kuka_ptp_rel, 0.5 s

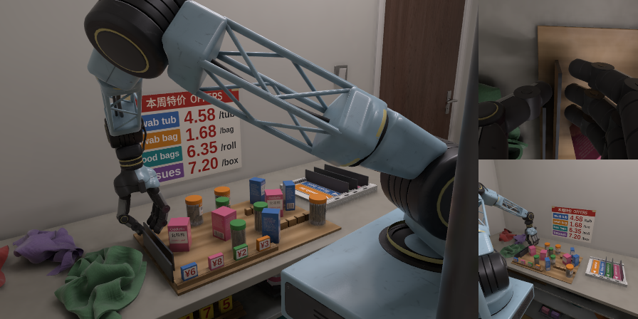R joints -56 57 -56 95 48 58 81, 727 219 59, -1 -9 -100, -10 -99 9, 14, tips 0 -19 176, 30 20 178, 0 18 179, -30 20 178. Torso joints 499. Camera -156 552 499, 76 -58 -28, -61 -79 -4

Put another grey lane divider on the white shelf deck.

GRIP(0.0)
SET_thumb({thumb_x 0.0, thumb_y 7.7, thumb_z 0.0})
SET_index({index_x 0.0, index_y -5.6, index_z 0.0})
SET_middle({middle_x 0.0, middle_y -9.5, middle_z -0.9})
SET_ring({ring_x 0.0, ring_y -6.4, ring_z 0.0})
